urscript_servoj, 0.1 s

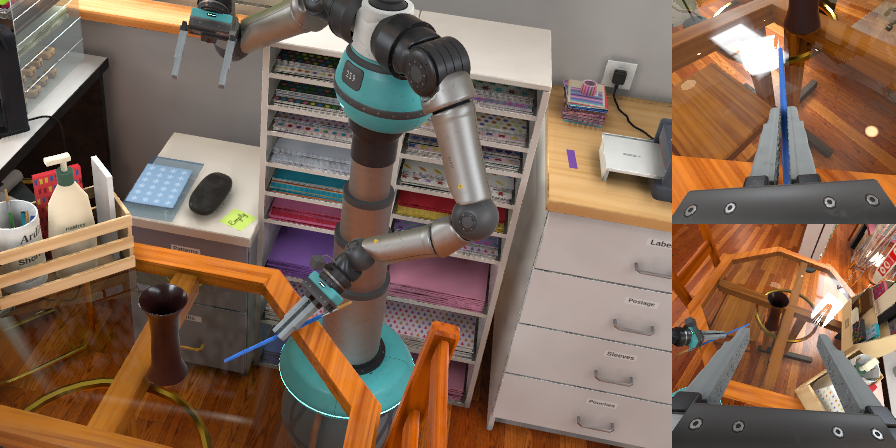R joints 29 45 2 140 -101 89 -2, 368 -115 480, 53 62 -58, 81 -57 14, 80. L joints -4 41 -59 94 -51 -47 -73, 338 184 29, 82 2 -57, 6 -100 6, 7. Torso joints 369. Camera 1040 1256 1274, -48 -64 -60, -83 56 8
servoj([0.5142, 0.7800, 0.0332, 2.4491, -1.7554, 1.5585, -0.0344]) # right
rq_move(0) # right
servoj([-0.0613, 0.7084, -1.0258, 1.6483, -0.8862, -0.8155, -1.2737]) # left
rq_move(231) # left
set_torso([0.369])

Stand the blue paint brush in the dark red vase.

servoj([-0.0343, 0.7038, -0.9664, 1.7416, -0.7394, -0.8737, -1.2926]) # left
rq_move(255) # left
